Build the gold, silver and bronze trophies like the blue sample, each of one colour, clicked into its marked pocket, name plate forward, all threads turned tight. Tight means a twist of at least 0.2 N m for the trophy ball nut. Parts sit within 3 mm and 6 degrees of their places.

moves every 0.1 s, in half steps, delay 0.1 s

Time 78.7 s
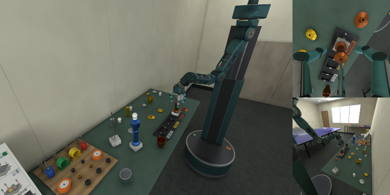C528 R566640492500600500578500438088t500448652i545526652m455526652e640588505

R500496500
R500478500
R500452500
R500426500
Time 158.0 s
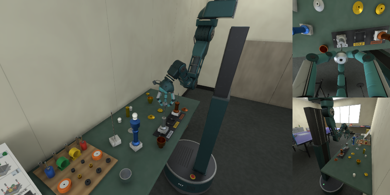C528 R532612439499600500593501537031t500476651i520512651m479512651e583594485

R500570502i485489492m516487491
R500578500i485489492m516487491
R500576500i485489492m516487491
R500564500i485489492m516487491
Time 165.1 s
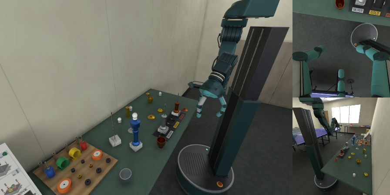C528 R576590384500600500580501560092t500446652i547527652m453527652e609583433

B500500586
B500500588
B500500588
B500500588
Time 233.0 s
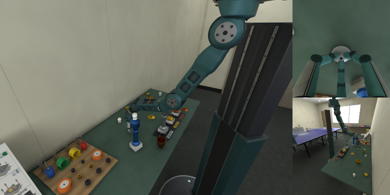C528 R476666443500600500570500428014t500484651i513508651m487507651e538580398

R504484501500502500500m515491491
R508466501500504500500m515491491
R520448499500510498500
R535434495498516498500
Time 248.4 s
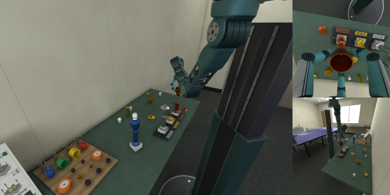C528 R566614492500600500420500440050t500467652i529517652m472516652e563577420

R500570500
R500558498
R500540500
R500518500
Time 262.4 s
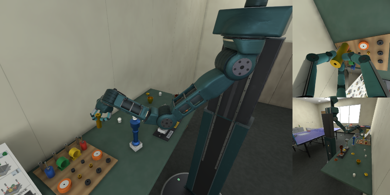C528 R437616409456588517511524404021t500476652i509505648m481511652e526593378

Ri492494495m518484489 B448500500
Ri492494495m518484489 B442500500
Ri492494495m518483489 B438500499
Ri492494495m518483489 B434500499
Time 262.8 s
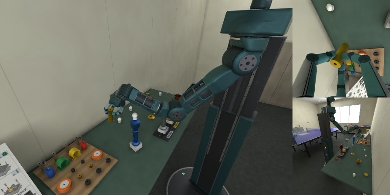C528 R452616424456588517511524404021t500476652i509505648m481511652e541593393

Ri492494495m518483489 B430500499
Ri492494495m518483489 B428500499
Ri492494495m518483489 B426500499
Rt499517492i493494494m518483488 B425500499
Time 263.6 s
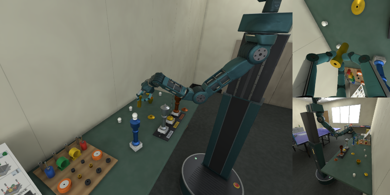C528 R498616470456588517510524403022t500476652i509505648m481511652e589593441

Rt499517492i493494495m518483488 B432500499
Rt499517492i493494495m517483488 B435500499
Rt499517492i493494495m517482488 B440500500
Ri493494495m517482488 B444500500
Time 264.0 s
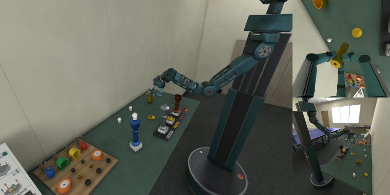C528 R516616488456588517510524403021t500476652i509505648m481511652e604593456

Rt499516493i493494496m517482489 B450500500
Rt499516493i494494496m517482489 B456500499
Rt499517492i494494495m517482488 B463500499
Rt499517492i494494495m517482488 B469500499
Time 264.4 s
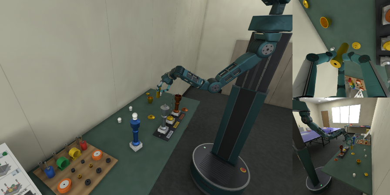C528 R532616503456588517510524403021t500476652i509505648m481511652e620593472

Rt499517492i494494495m517482488 B476500500
Rt499516493i494494496m517482488 B484500500
Rt499516493i494494496m517482488 B492500500
Rt499517492i494494496m517482488 B497500498
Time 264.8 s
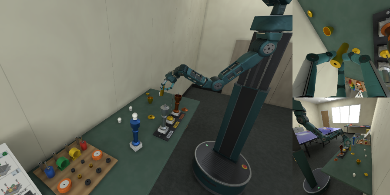C528 R539616511456588517510524403022t500476652i509505648m481511652e627593479

Rt499517492i494494496m517482488 B500500494
Rt499517492i494494496m517482488 B500500486
Ri494494496m517482488 B500500477
R501498504i494495496m517482488 B500500468
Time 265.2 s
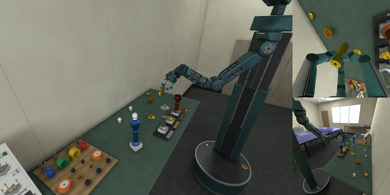C528 R540616513457588519508524403022t500476652i509505648m481511652e628593481

Ri494495496m517482488 B500500461
R500500502i494495496m517482488 B500500454
Ri494495496m517482488 B500500448
R502500500i495495496m516482488 B500500441
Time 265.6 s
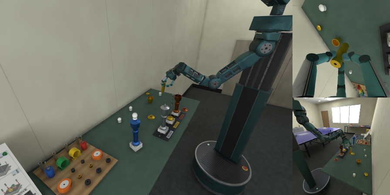C528 R543616531459588523498524403022t500476652i509505648m481511652e627593489

Rt499516493i495495497m516482489 B500500435
R502500502t499516493i495495497m516482489 B500500430
Rt499517493i495495497m516482489 B500500426
Rt499517492i495495496m516481488 B500500422
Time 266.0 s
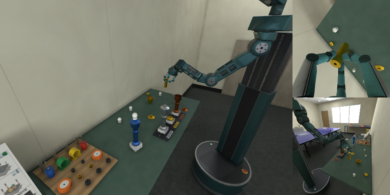C528 R554616559464588530480524405022t500476652i510505648m481511652e628593502

Rt499517492i495495496m516481488 B500500419
R502498500t499517492i495495496m516481488 B500500416
Rt499517493i495495497m516481489 B500500414
Rt499516493i495495497m516481489 B500500413
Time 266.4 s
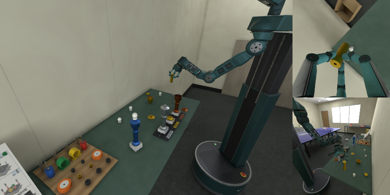C528 R574616591472588538458524412022t500476652i510506648m481511652e633593518

Rt499517493i495495497m516481489 B500500413
Rt499517492i495495497m516481488 B500500414
Rt499517492i495495497m516481488 B500500415
Rt499517492i495495497m516481488 B500500417
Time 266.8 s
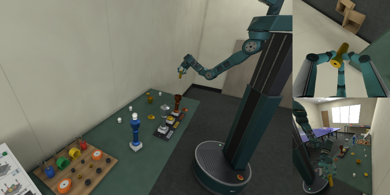C528 R608616623484588544435524428022t500476652i510505648m481511652e646593538

Rt499517492i495495496m516481488 B500500419
Rt499517493i496495497m516481489 B500500423
Rt499517493i496495497m516481489 B500500427
Rt499517493i496495497m516481489 B500500432
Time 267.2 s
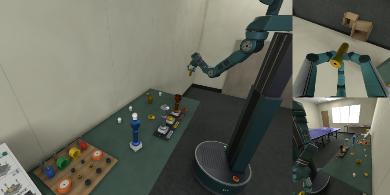C528 R637616639493588546422524442022t500476652i510505648m481511652e655593546

Rt499517492i496495497m516481488 B500500437
R498500500t499517492i496495497m516481488 B500500443
Rt499517492i496495497m516481488 B500500450
Rt499517492i496495497m516481488 B500500457
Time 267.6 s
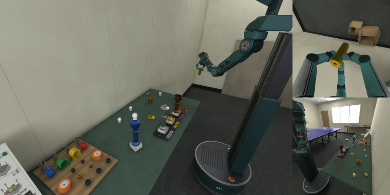C528 R666616648502588547413524458022t500476652i510506648m481511652e666593554

R498498498t499517493i496495497m516481489 B500500465
Rt499516493i496495497m516481489 B500500472
Rt499516493i496495497m516481489 B500500479
R498500500t499517492i496495497m516481488 B500500487
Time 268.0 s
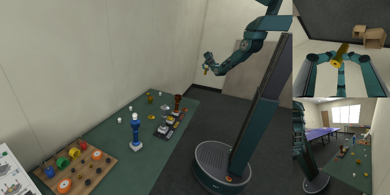C528 R683616650507588546408524468022t500476652i510506648m481511652e673593557

R496500499t499517492i496495497m516481488
Rt499517492i496495497m516481488
Rt499517492i496495497m516481489
Rt499517492i496495497m516481489
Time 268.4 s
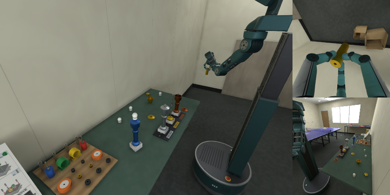C528 R686616651508588546408524470022t500476652i510506648m481511652e674593558

Rt499516492i496495497m516481489
Rt499516492i496495497m516481488
Rt499516492i496495497m516481488
Rt499517492i496495497m516481488
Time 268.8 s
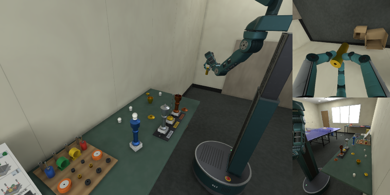C528 R686616651508588546408524470022t500476651i510506648m481511652e674593557

Rt499517493i496495497m516481489
Rt499516493i496495497m516481489
Rt499516493i497495497m516481489
R492498489500498500500t499517492i497495497m516481488
R476494472500494500500t499517492i497495497m516481488
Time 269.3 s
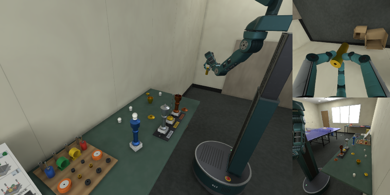C528 R686616651508588546408524470022t500476652i510506648m481511652e674593557

R457492453500490498500t499517492i497494497m516481488
R441488436500484498500t499517493i497494498m516481489
R431486423500482498500t499517493i497494498m516481489
R428484418500482498500t499517493i497494498m516481489
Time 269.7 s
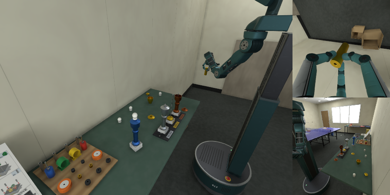C528 R676614640505588547411525462022t500476652i510506648m481511652e671600548

R428484416500480498500t499517492i497494497m516481488
R430484416500480498500t499517492i497494497m516481489
R430486414500480498500t499517492i497494497m516481489
R430486414500480498500t499517492i497494497m516481489
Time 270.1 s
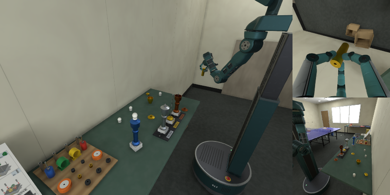C528 R663611624500588548417527452022t500476652i510506648m481511652e668605539

R428484414500478500500t499517493i497494497m516481489
R428484414500478500500t499516493i497494497m516481489
R430484414500478500500t499516493i497494498m516481489
R430484414500478500500t499517492i497494497m516481488
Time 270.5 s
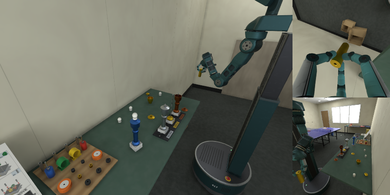C528 R648608606494587549425528440022t500476652i510506648m481511652e665609528

R430484414500478500500t499517492i497494497m516481488
R430484414500478500500t499517492i497494497m516481489
R433484413500478500500t499517493i497494498m516482489
R433482413500476500500t499516493i497494498m516482489
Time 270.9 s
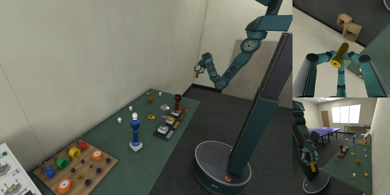C528 R634605588487587548436529429022t500476652i510506648m481511652e662610520

R433482413500476502500t499517493i497494498m516482489
R433484413498476502500t499517492i497494497m516481488
R433484413500476500500t499517492i497494497m516481489
R433482413500476500500t499517492i497494497m516481489
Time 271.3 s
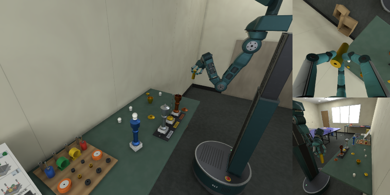C528 R620601570478587545448529419022t500476652i510506648m481511652e657610513

R433482411500476502500t499517492i497494497m516482489
R435482413500476502500t499517493i497494497m516482489
R435482411500476502500t499516493i497494497m516482489
R437482411500476502500t499516493i497494497m516482489
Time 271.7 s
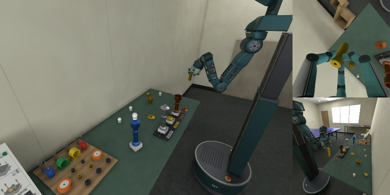C528 R606598551471586542463530412022t500476652i510506648m481511652e651609506

R437482411500476502500t499517492i497494497m516481489
R437482411500476500500t499517492i497494497m516481488
R439482410500476500500t499517492i497494497m516482489
R441482410500476502500t499517492i497494497m516482489
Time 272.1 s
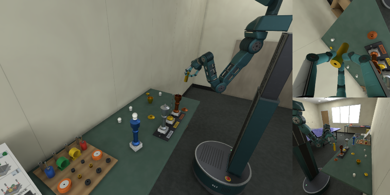C528 R592594532464586536478530407022t500476652i510506648m481511652e644606498

R441480410498478502500t499516493i497494497m516482489
R441478410498478502500t499516493i497494497m516482489
R441478410498478500500t499517493i497494497m516482489
R443478408498478500500t499517492i497494497m516482488
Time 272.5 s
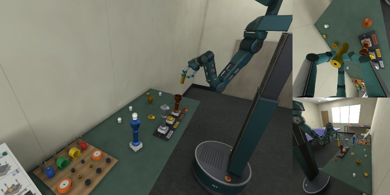C528 R579590513458586530493530405022t500476652i510506648m481511652e637601488

R444478406496480499500t499517492i497494497m516482489
R446478407496480499500t499517492i497494497m516482489
R448476407496480499500t499517492i497494497m516482489
R448476407496478499500t499516493i497493497m516482489
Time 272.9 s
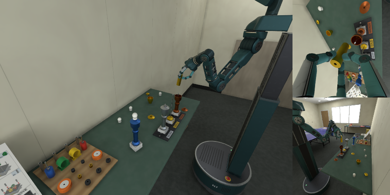C528 R567585493455587522507528404022t500476652i510506648m481511652e630594479

R447478409496478499500t499516493i497493497m516482489
R447482409494478499500t499517492i497493497m516482489
R454492420494480499500t499517492i497493497m516482489
R463504436496484497500t499517492i497493497m516482489
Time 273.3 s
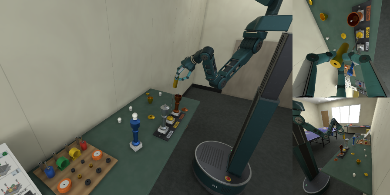C528 R556581474453588513522525406022t500476652i510506648m481511652e625585470

R478514458498488498500t499516493i497493497m516482489
R489518480t499516493i497493497m516482489
R497518495t499517492i497493497m516482489
R500512500t499517492i497493497m516482489
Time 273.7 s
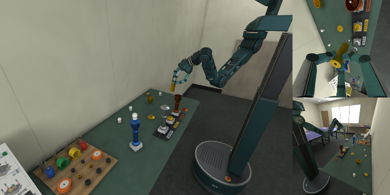C528 R551583463454589507531524408022t500476652i510506648m481511652e624582467

Rt499517492i497493497m516482489
Rt499516493i497493497m516482489
Rt499516493i497493497m516482489
Rt499517492i497493497m516482489
Rt499517492i497493497m516482489
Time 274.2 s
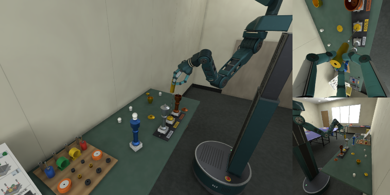C528 R550585463454588507531524408022t500476652i510506648m481511652e625583467

Rt499517492i497493497m516482489
Rt499516493i497493497m516482489
R504504503498500498500t499516493i497493497m516482489
R507508507499500494500t499517492i497493497m516482489
R507514507499500492500t499517492i497493497m516482489
R505516505t499517493i497493497m516482489
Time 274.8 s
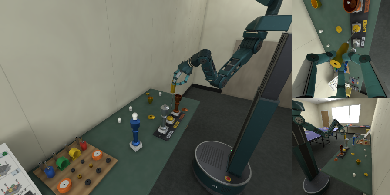C528 R551586464456590507531522408022t500476652i510506648m481511652e625583468

R504518503t499516493i497493497m516482489
R502516500500500498500t499516493i497493497m516482489
R500512500t499517492i497493497m516482489
Rt499517492i497493497m516482489
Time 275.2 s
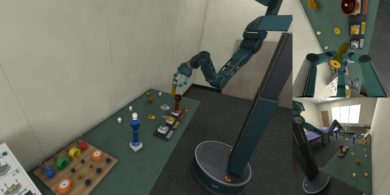C528 R552589464458591507532521408022t500476652i510506648m481511652e625584469

Rt499517492i497493497m516482489
Rt499517492i497493497m516482489
Rt499516493i497493497m516482489
R500510500t499516493i497493497m516482489
R498526500t499517492i497493497m516482489
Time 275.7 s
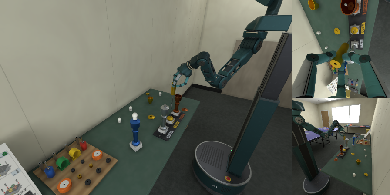C528 R552590465458591507532521408022t500476652i510506648m481511652e625584469

R498544502t499517492i497493497m516482489
R500558502t499517492i497493497m516482489
R500572502t499516493i497493497m516482489
R500582500t499516493i497493497m516482489
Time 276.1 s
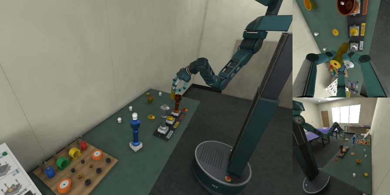C528 R552600465459591507532521408022t500476652i510506648m481511652e628588470

R500588500t499517492i498493497m516482489
R500590500t499517492i498493497m516482489
R500590500t499516493i497493497m516482489
R500588500t499516492i497493497m516482489
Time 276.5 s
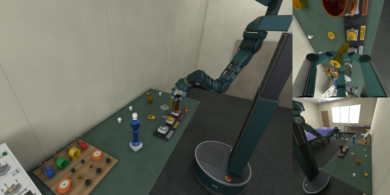C528 R551619465459591507532521408022t500476652i510506648m481511652e634594474

R502580500t499517492i497493497m516482489
R500570500t499517492i498493497m516482489
R500554500t499516493i498493498m516482489
R500536500t499516493i498493498m516482489
